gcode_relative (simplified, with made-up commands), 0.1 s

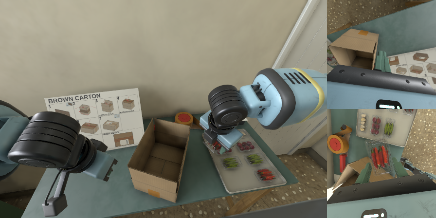R 365 -231 229, 18 -20 -96, -90 -43 -8, 58. L 313 119 243, 21 -13 -97, 48 88 -1, 0. Base. Head -9 40. Camera 112 -13 621, 76 -11 -64, -15 -99 0

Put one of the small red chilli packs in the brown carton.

T1 G91 G1 X11.5 Y23.8 Z2.1 A0.7 B-0.8 C4.7 S55.1
T2 G91 G1 X0.0 Y0.0 Z0.0 A0.0 B0.0 C0.0 S0.3
